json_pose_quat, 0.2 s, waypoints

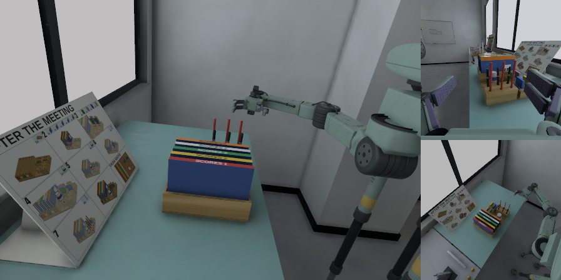R 568 -380 968, 26 97 0, 97 -26 1, 120. Base. Camera 707 630 1269, 1 -91 -41, -99 -5 10
{"arm": {"position": [0.568, -0.380, 0.968], "rotation": [0.430, -0.559, -0.433, -0.562], "gripper": 0.120}, "base": [0.000, 0.000, 0.000]}

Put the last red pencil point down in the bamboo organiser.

{"done": true}
